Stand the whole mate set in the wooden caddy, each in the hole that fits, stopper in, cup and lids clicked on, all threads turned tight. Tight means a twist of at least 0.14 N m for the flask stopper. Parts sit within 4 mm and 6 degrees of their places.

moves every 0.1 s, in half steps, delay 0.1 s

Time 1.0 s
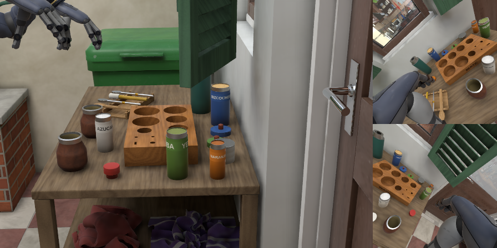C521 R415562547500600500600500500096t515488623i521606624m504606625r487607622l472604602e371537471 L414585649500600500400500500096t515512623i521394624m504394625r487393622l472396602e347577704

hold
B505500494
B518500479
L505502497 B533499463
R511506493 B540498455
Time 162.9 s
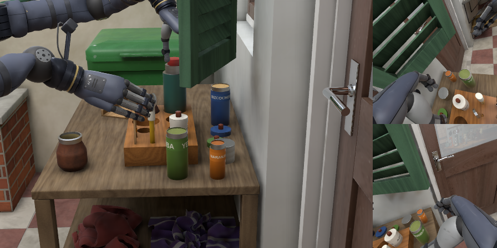C521 R465590522536566566588499453087t516496625i521597625m504598625r488598621l472598606e370567444 L491582585498600498427500569063t515492625i523414626m506415625r490460566l478461560e430556665

R417496423438484531500e457434482 L512550440471460522500
R417496425437484527500e460446485 L527556432463454521500
R419496428439484525500e464458489 L532560427460452518500
R427496438444486522500 L534560427458450514500
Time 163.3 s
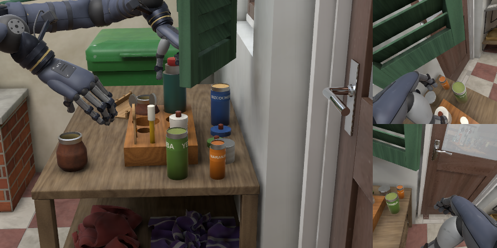C521 R446590504514594532593499464087t516496624i521597625m504598625r488598621l472598606e359553439 L491592571487596475411500546065t515493625i523413626m506414625r490460566l478461560e432562661

R440498448454488519500 L538562428457450512500
R465500468473492510500 L547558435461456507500e513544460
R490500489490498503500 L557552446466462503500
L568544464476474501500
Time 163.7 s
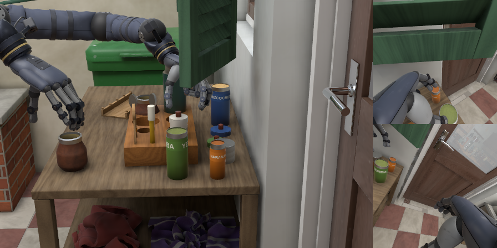C521 R433590492501600501596500472087t516496624i521597625m504598625r488598621l472598606e354549438 L499605555493582443401500512065t515493625i523413626m506414625r490460566l478461560e435572653

L574542480486484500500
R500500500 L566544493
L548546499
L529542502
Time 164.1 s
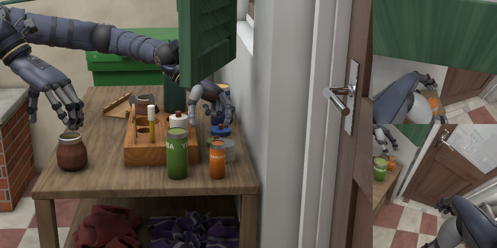C521 R433590492500600500596500472087t516496625i521597625m504598625r488598621l472598606e354549438 L514614549501574433400499498065t515493625i523413626m506414625r490460566l478461560e437579642

L514534502
L504520501
hold
hold
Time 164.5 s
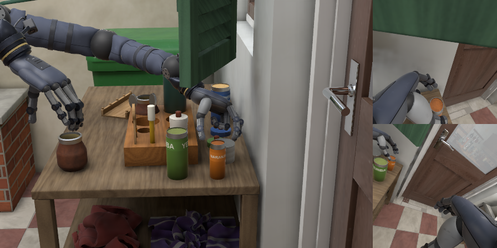C521 R433590492500600500596500472087t516496625i521597625m504598625r488598621l472598606e354549438 L518622549501574433400500498065t515493625i523413626m506414625r490460566l478461560e437583639

L500508502t500496500i500502500m500504500
L500520502t500495500i500503500m500505501
L500528500m500505500
L500528500t500496500i500503500m500505500e499506494
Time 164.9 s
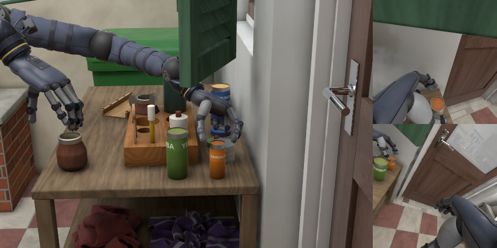C521 R433590492500600500596500472087t516496625i521597625m504598625r488598621l472598606e354549438 L518624549501575433400500498060t515491625i523415626m506417625r490460566l478461560e437584639

L500526500t500496500i500504500m500505500
L500522500t500496500m500505500
Lt500496500i500504500m500505500
L500504500t500496500i500505500m500505500
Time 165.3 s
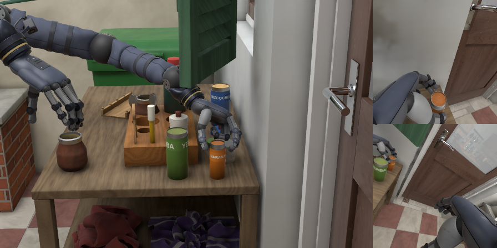C521 R433590492500600500596500472087t516496625i521597625m504598625r488598621l472598606e354549438 L518630549501575433400500498049t515485625i523419626m506423625r490460566l478461560e436586637

Lt500496500i500505500m500505500
Lt500496500i500506500m500505500
Lt500496500i500506500m500505500
Lt500495500i500507500m500505500
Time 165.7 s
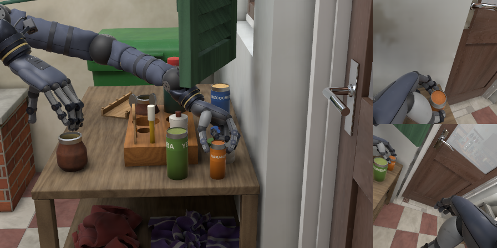C521 R433590492500600500596500472087t516496624i521597625m504598625r488598621l472598606e354549438 L518630549501575433400500498039t515481625i523426626m506429626r490460566l478461560e436586637

Lt500501500i500507500m500500499
Li500507499m500500499
Lt500493499i500503499m500504499
Lt501483497i500505498m500508498r500499498l500499498
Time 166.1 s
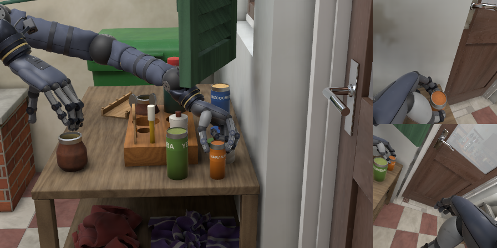C521 R433590492500600500596500472087t516496625i521597625m504598625r488598621l472598606e354549438 L518630549501575433400500498037t515483625i524432626m506430625r490460566l478461560e436586637

Lt502476495i499507498m500510497r500500497l501500497
Li499509498r500500497l501499497
L500496500m499510497r500500497l501499497
L500484502i499510498r500500497
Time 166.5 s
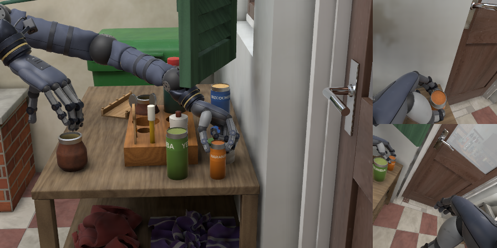C521 R433590492500600500596500472087t516496625i521597625m504598625r488598621l472598606e354549438 L518630549501575433400500498034t515480625i524431625m507431625r490460563l479461557e436586637

L501470506500498500500t502478494m499511496r500500497l500500498
L499454518500496500500r500500497l500500498
L498442531500494500500i498511497l500500498
L497434551498488500500t501477495r500499497l500499498
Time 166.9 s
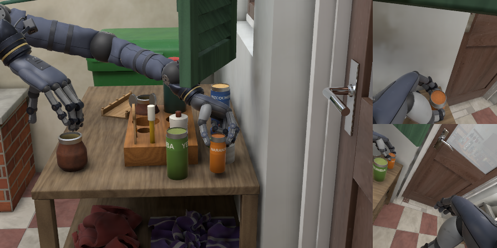C521 R433590492500600500596500472087t516496624i521597625m504598625r488598621l472598606e354549438 L518625551502575434400500496033t516480624i524431626m506431625r490460560l479460554e436584640

L493434568500484500500m500512496l500499498e489468564
L489434580500480500500e484466571
L481440583500478500500e478470572
L471444585500476500500t502477494r500499499l500499499
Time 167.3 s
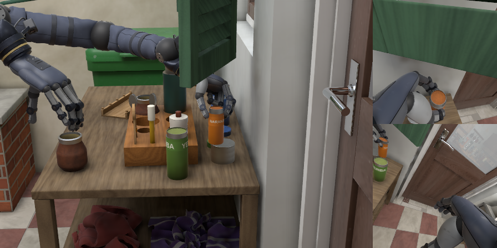C521 R433590492500600500596500472087t516496625i521597625m504598625r488598621l472598606e354549438 L517610565511574434401500484033t515480625i523432626m506432625r490459557l478459552e434577653

L463446582500474502500
L450452578500472502500
L437462569500472500500r499498499
L421476559500470500500
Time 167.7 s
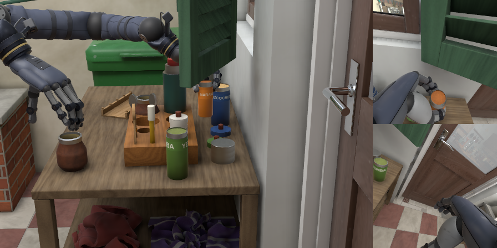C521 R433590492500600500596500472087t516496625i521597625m504598625r488598621l472598606e354549438 L510598583524574437406500465033t515480625i523432626m506432625r490458556l478458551e427573669

L410488549500468502500
L402500536500470502500e470492534
L398512522500472502500e479496523
L402526510500474502500e491504509
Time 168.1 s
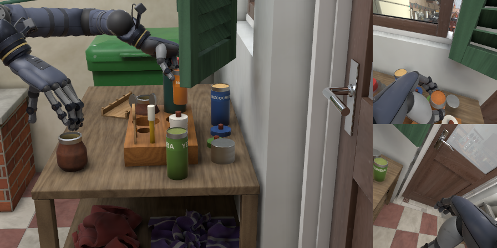C521 R433590492500600500596500472087t516496625i521597625m504598625r488598621l472598606e354549438 L491595594538574445417500444033t516480625i523432626m506432625r490457556l478458551e418571680

L411542502500478502500
L429560496502484502500
L447570493502488502500
L463564495500492502500
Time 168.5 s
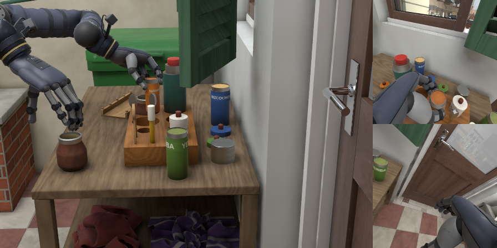C521 R433590492500600500596500472087t516496625i521597625m504598625r488598621l472598606e354549438 L472603596547574452428501430033t516480625i523432626m506432625r490457556l478458551e417574680

L477550497
L490528497
L496510499
hold
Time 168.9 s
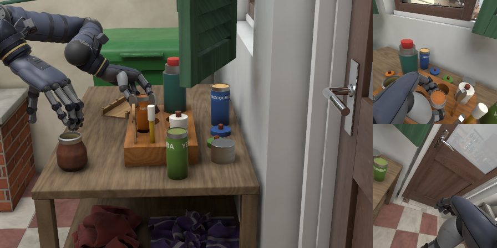C521 R433590492500600500596500472087t516496625i521597625m504598625r488598621l472598606e354549438 L467614595548574454431500428033t516480625i523432626m506432625r490457556l478458551e417580679

hold
hold
L498500502
L499502504
L499506504
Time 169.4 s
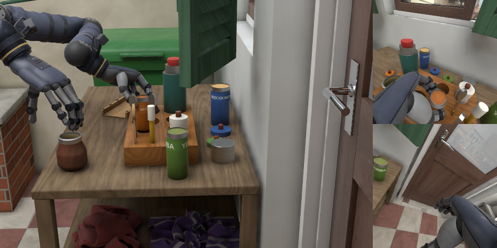C521 R433590492500600500596500472087t516496625i521597625m504598625r488598621l472598606e354549438 L467614596548574454431500428033t516480625i523432626m506432625r490457556l478458551e417580679

L498508502
L498510500
L500510498
L502510498
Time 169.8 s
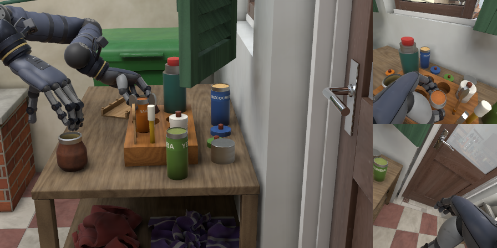C521 R433590492500600500596500472087t516496624i521597625m504598625r488598621l472598606e354549438 L467616596548574454431500428033t516480625i523432626m506432625r490457556l478458551e417580679

L500510500500498502500
L500510500
L502508498500500502500
L500510498t501477494m500512495
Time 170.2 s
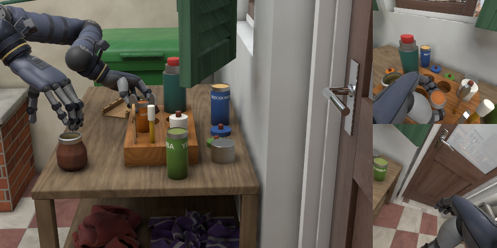C521 R433590492500600500596500472087t516496624i521597625m504598625r488598621l472598606e354549438 L467618596548575454431500427033t516480625i523432626m506432625r490457556l478458551e417581679

L500510500500500502500
L500510500501500504500
L502510500
L502510498
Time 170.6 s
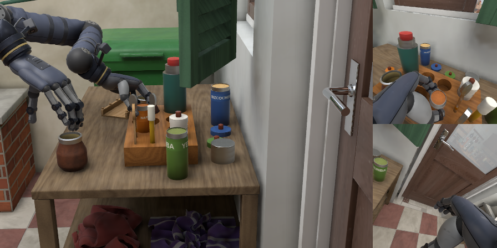C521 R433590492500600500596500472087t516496625i521597625m504598625r488598621l472598606e354549438 L467621596546576455431499427033t515480625i523432626m507432625r490457556l478458551e417582678

L500510500e502496498
L498510500
L500508500
L500510500
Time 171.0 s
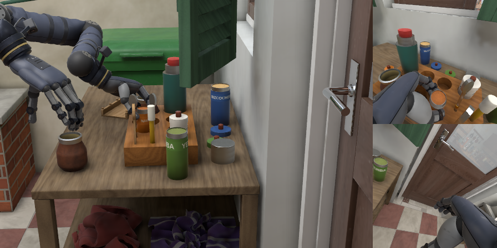C521 R433590492500600500596500472087t516496624i521597625m504598625r488598621l472598606e354549438 L467623596546576455431499427033t515480625i523432626m507432625r490457556l478458551e417582678

L500510500
L500510500
L498510500
L498510500
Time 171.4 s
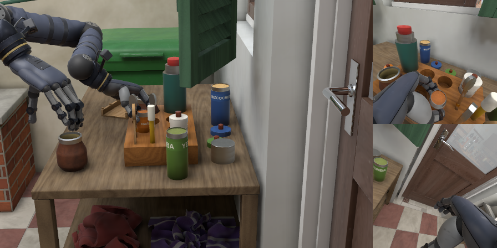C521 R433590492500600500596500472087t516496624i521597625m504598625r488598621l472598606e354549438 L467625596546576455431499428033t515480625i523432626m507432625r490457556l478458551e417583678

L500508500
L500504500
hold
hold
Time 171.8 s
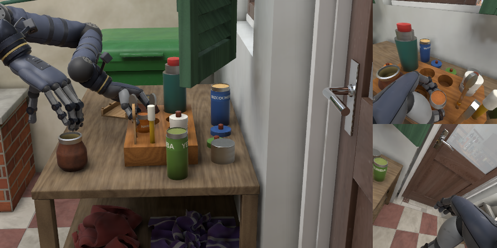C521 R433590492500600500596500472087t516496625i521597625m504598625r488598621l472598606e354549438 L467627596546576455431499428033t515480625i523432626m507432625r490457556l478458551e417584678

Lt501483496i499508498m499510496
L500498500t500494499i500503499m500503499
Lt500501500i500499500m500499500
Lt500502500i500497500m500498500
L500498500t500503500i500496500m500497500
Lt500503500i500496500m500496500
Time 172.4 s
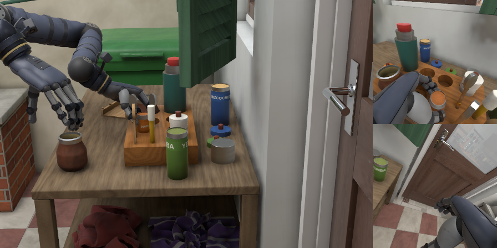C521 R433590492500600500596500472087t516496624i521597625m504598625r488598621l472598606e354549438 L467627596546576455431499428038t515482625i524429626m506430625r490457556l478458551e417584678

Lt500509500i500489500m500489500r500502504l501502503
Lt500506500i500490500m500490500l500501503
L500496500t501500500i500496500m500496500r500502507l500501504
L500474500t500505500i500493500m500493500r500500504l500501502
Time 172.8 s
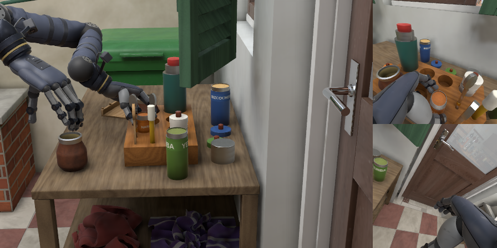C521 R433590492500600500596500472087t516496625i521597625m504598625r488598621l472598606e354549438 L467626596546576455431498428055t515489625i524419626m507419625r490459559l478459554e417584678

L500450500t500513500i500486500m500485500r500500504l501502504
L498432500t500516500i500484500m500483500
L498418500r500500502l501501503e510464499
L498414498502500502500r500500502
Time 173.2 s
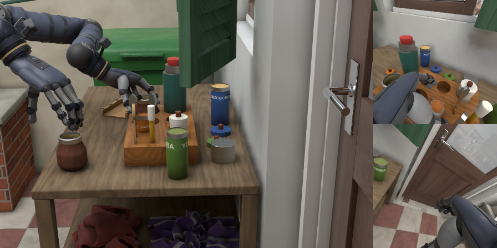C521 R433590492500600500596500472087t516496625i521597625m504598625r488598621l472598606e354549438 L467614596546576455431498427083t515502625i524405626m507404625r490459564l479461558e417580678

L492420497505502505500l500500502
L473438494514504512500r500501501
L450462489523506519500
L426494476532514528500e543472448
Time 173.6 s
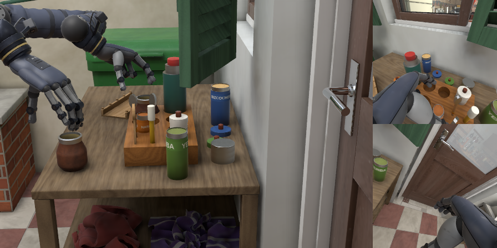C521 R433590492500600500596500472087t516496625i521597625m504598625r488598621l472598606e354549438 L463599595540582459430499429088t515505625i524403626m507402625r490460566l478461560e421573676

L408522464539522535500e551456432
Re500506498 L402538449543532532500e553438418
L402546437540542527500e551428402
L409550426535552521500e543426385
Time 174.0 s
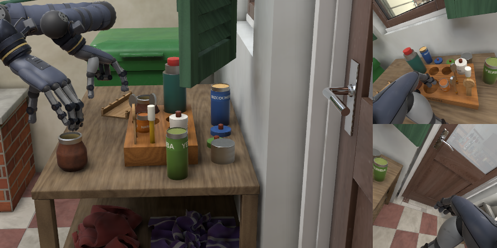C521 R433589492500600500596500472087t516496625i521597625m504598625r488598621l472598606e355550438 L442605587514597480417501444088t515505625i524403626m507402625r490460566l478461560e431564662

Re498494500 L418550421530558514500e531426377
L433546423521558509500e518430384
L448542431513552506500e507454402
L467538450506538503500e506490439
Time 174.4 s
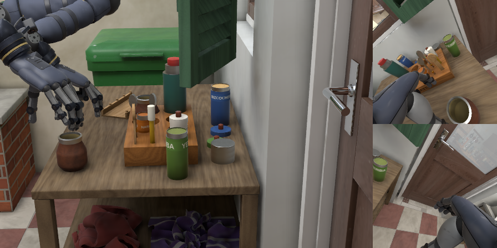C521 R433589491500600500596500472087t516496625i521597625m504598625r488598621l472598606e354548438 L425616571501600498401501483088t515505625i524403626m507402625r490460566l478461560e439548636

L482532472502522502500e503510465
L494520489
L499506496498502500500
hold
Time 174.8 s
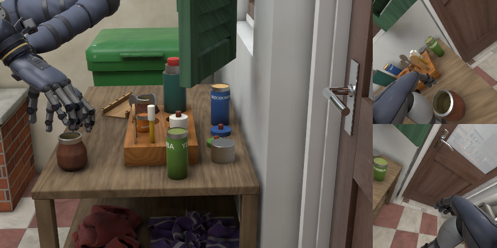C521 R433590492500600500596500472087t516496624i521597625m504598625r488598621l472598606e354549438 L421621565500600500400500497088t515505625i524403626m507402625r490460566l478461560e440547626

hold
L500508500t500497500i500503500m500504500
L500518500t500496500i500504500m500505500
L500524500m500505500
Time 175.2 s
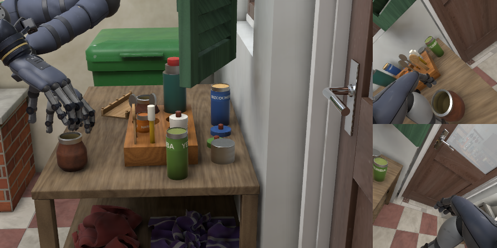C521 R433590492500600500596500472087t516496625i521597625m504598625r488598621l472598606e354548438 L421623565500600500400500497084t515503625i524405626m507404625r490460566l478461560e440548626

L498526500t500497500i500503500m500505500
L498524500t500497500i500503500m500505500
L500522500t500497500i500503500m500505500
Lt500497500i500503500m500505500
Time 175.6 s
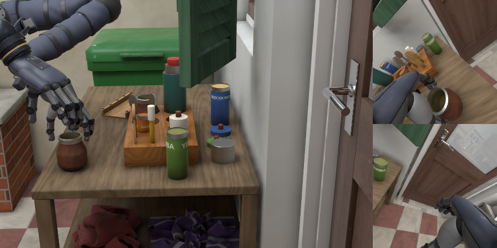C521 R433590492500600500596500472087t516496625i521597625m504598625r488598621l472598606e354548438 L421628565500600500400500497074t515499625i524409626m506410625r490460566l478461560e441552625

L500504500t500497500i500503500m500505500
Lt500497500i500504500m500505500
Lt500497500m500505500
Lt500497500i500504500m500505500
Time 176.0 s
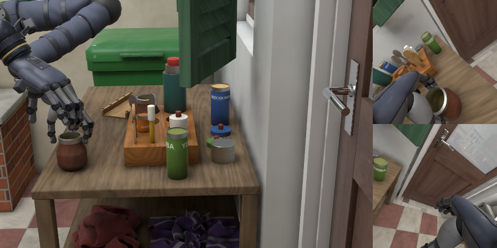C521 R433590492500600500596500472087t516496625i521597625m504598625r488598621l472598606e354548438 L421629565500600500400500497066t515495625i524413626m506416625r490460566l478461560e441553625

Lt500497500i500504500m500505500
Lt500497500i500504500m500505500
Lt500497500i500504500m500505500
Lt500497500i500504500m500505500
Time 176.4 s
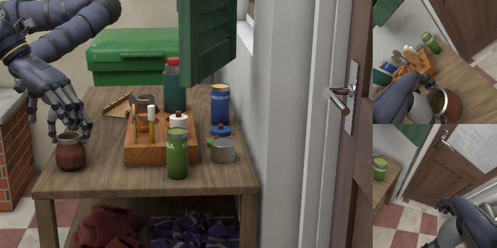C521 R433590492500600500596500472087t516496625i521597625m504598625r488598621l472598606e354548438 L421629565500600500400500497058t515492625i524417626m506422625r490460566l478461560e441553625

Lt500501500i500504500m500500499
Li500505500m500499500
Li500505500
Li500506500
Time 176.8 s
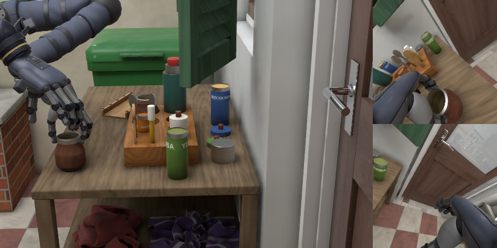C521 R433590492500600500596500472087t516496624i521597625m504598625r488598621l472598606e354548438 L421629565500600500400500497055t515493625i524423626m506422625r490460566l478461560e441553625

Lt500499500i500501500m500501500
Lt500490500i500504499m500505499r500500499l501499499
Lt501481499i499507499m500508498r500500497l501500497
L500496500t501477497i499511497m500510497
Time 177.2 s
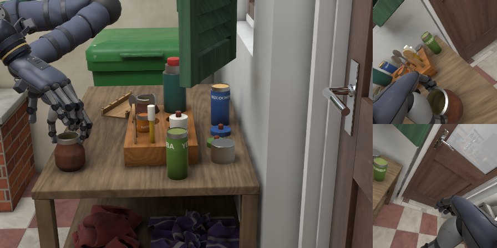C521 R433590492500600500596500472087t516496625i521597625m504598625r488598621l472598606e354548438 L421629565500600500400500497053t515491625i524425626m506424625r490460565l479461559e441553625

L505474503i499511498r500500497l501500497
L510450511t501478497i499514497m500512497r500500497l501499497e494460527
L517432520e489446548
L526422529t502478497r500500497l500500498
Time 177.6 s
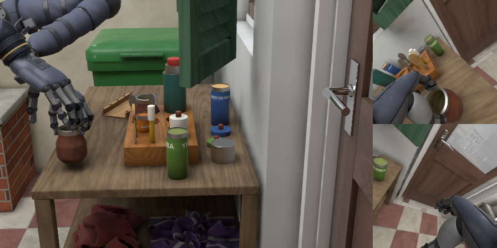C521 R433590492500600500596500472087t516496624i521597625m504598625r488598621l472598606e354548438 L423622566500600500400500498050t515490625i524425625m507425625r490460561l479460555e440549628

L533416536r500499497l500500498
L538416541
L540416543t502477497m499510498r500499498l500499498
L540416543e457466585
